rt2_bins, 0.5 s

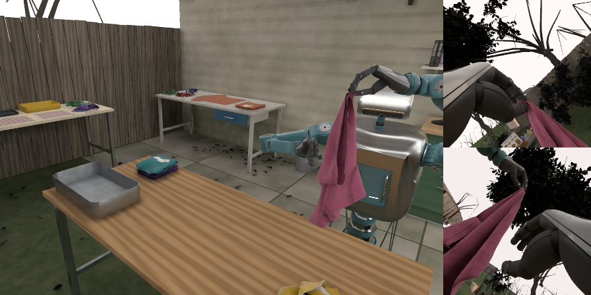R 522 -121 1167, 79 53 -30, 25 17 95, 33, tips 15 23 124, 21 71 125, 4 70 125. L 606 10 1448, 54 -63 -56, -37 43 -83, 0, tips 16 -42 123, 22 -55 125, 4 -54 124. Base. Camera 1528 270 1576, -72 -61 -34, -65 76 2

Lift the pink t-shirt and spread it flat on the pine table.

0 146 115 125 140 110 171 168 128 128 128 128 128 128 128 129 128 121 130 129 128 128 115 255 128 128 128 128 128 128 128 128 128 128 128 128
